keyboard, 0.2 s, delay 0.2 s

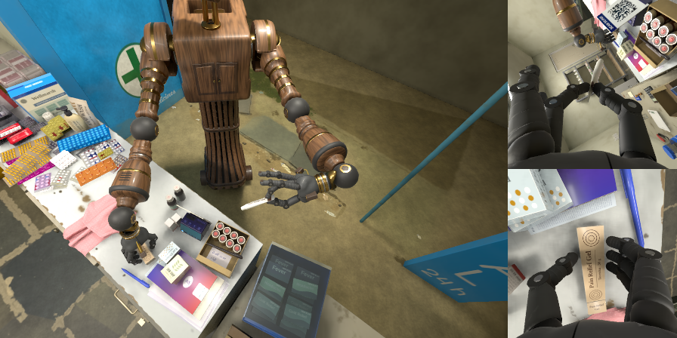R -383 953 195, 1 97 -23, -73 -15 -67, 43, tips 0 -32 145, 23 29 146, 0 29 147, -23 29 146. L 87 646 294, -94 28 -21, 35 85 -40, 2, tips 0 9 144, 23 -82 144, 0 -10 145, -23 -82 144. Camera 978, 4 85 53, 100 -5 0

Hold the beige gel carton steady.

R> d2 w1 x14 thumb 0 3 0 index 0 -3 0 middle 0 -3 0 ring 0 -3 0 L> d2 w2 x2
